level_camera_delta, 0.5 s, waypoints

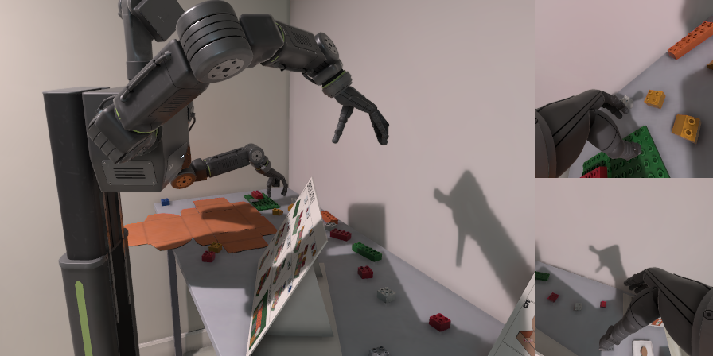R 198 161 882, 0 100 0, 100 0 -3, 81, tips 13 -10 103, 18 89 104, 3 90 105, -11 90 102, -24 88 86. L 35 511 1577, 0 100 1, -88 0 -48, 50, tips 12 -8 104, 21 -71 106, 5 -71 106, -8 -33 55, -18 -34 48. Base. Camera 570, 0 27 96, 100 0 0

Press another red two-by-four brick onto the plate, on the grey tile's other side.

R500500499 L623501323499474499499t500500500i499501500m501501500r500500500l500501502 B500500500
